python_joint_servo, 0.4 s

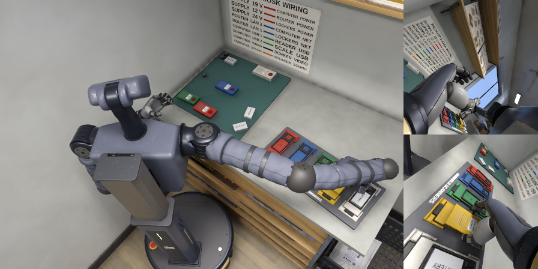R joints 85 118 -111 51 141 -92 -124, 69 -719 44, 1 -1 -100, 66 75 0, 51, tips 14 10 124, 23 76 124, 6 76 123, -10 43 56, -22 42 51. L joints -7 12 -22 137 111 -45 18, 268 -18 281, -52 -76 38, -85 40 -34, 52, tips 15 -14 124, 21 -80 125, 4 -80 125, -12 -81 122, -27 -83 109. Torso joints 620. Base. Camera -494 -379 1154, 57 17 -80, 9 -99 -15
right.servo_j([1.488, 2.064, -1.944, 0.888, 2.455, -1.601, -2.164])
right.gripper.move(0.051)
right.move_thumb(0.014, 0.010, 0.124)
right.move_index(0.023, 0.076, 0.124)
right.move_middle(0.006, 0.076, 0.123)
right.move_ring(-0.010, 0.043, 0.056)
right.move_little(-0.022, 0.042, 0.051)
left.servo_j([-0.120, 0.208, -0.376, 2.385, 1.930, -0.793, 0.319])
left.gripper.move(0.052)
left.move_thumb(0.015, -0.014, 0.124)
left.move_index(0.021, -0.080, 0.125)
left.move_middle(0.004, -0.080, 0.125)
left.move_ring(-0.012, -0.081, 0.122)
left.move_little(-0.027, -0.083, 0.109)
torso.move(0.620)
base.move(0.000, 0.000, 0.000)

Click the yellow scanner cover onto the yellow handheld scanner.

right.servo_j([1.477, 2.068, -1.926, 0.892, 2.446, -1.614, -2.159])
right.gripper.move(0.042)
right.move_thumb(0.014, 0.009, 0.124)
right.move_index(0.023, 0.077, 0.124)
right.move_middle(0.006, 0.077, 0.123)
right.move_ring(-0.010, 0.043, 0.055)
right.move_little(-0.021, 0.042, 0.051)
left.servo_j([-0.114, 0.209, -0.381, 2.390, 1.920, -0.786, 0.331])
left.move_thumb(0.015, -0.013, 0.124)
left.move_ring(-0.012, -0.080, 0.122)
left.move_little(-0.028, -0.084, 0.110)
torso.move(0.618)
